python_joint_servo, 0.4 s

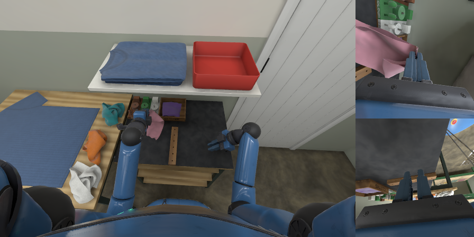R joints 12 2 110 41 -115 -85, 430 -157 89, 0 60 -80, -100 0 0, 15. L joints -5 -8 130 -6 -58 -84, 553 190 214, 90 0 -44, 44 0 90, 3. Torso joints 619. Head 3 54. Camera 103 4 794, 58 3 -81, 5 -100 0
right.servo_j([0.215, 0.035, 1.925, 0.708, -2.005, -1.490])
right.gripper.move(0.015)
left.servo_j([-0.094, -0.147, 2.267, -0.102, -1.011, -1.472])
left.gripper.move(0.003)
torso.move(0.619)
head.move(0.051, 0.950)

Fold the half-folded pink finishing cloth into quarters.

left.servo_j([-0.112, -0.154, 2.309, -0.130, -0.967, -1.456])
left.gripper.move(0.000)
head.move(0.053, 0.949)
